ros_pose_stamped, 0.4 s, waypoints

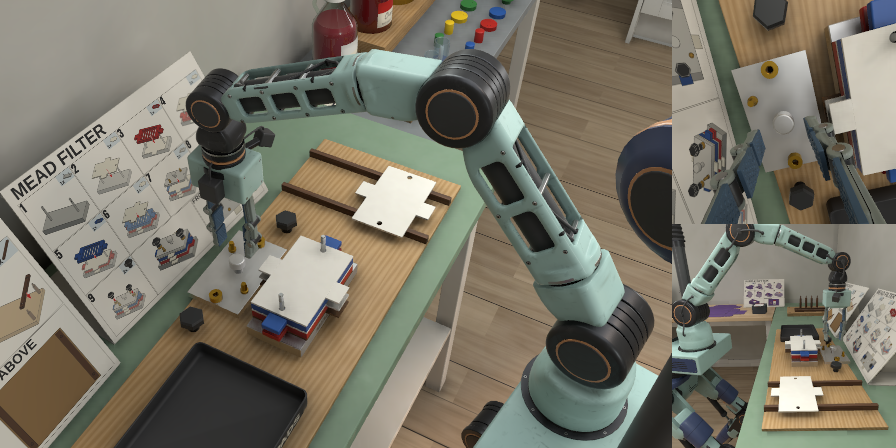R 593 103 903, 0 1 -100, -98 -19 0, 48. Base. Camera -52 665 1824, 42 -54 -73, -79 -62 1
pose: {position: {x: 0.5927, y: 0.1033, z: 0.9026}, orientation: {x: -0.772, y: 0.636, z: 0.002, w: 0.002}}
gripper: {position: 0.0476}
base: {forward: 0.0000, left: 0.0000, turn_left: 0.000}

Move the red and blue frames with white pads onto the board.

pose: {position: {x: 0.5403, y: 0.0791, z: 0.9440}, orientation: {x: -0.772, y: 0.636, z: 0.001, w: 0.000}}
gripper: {position: 0.0906}
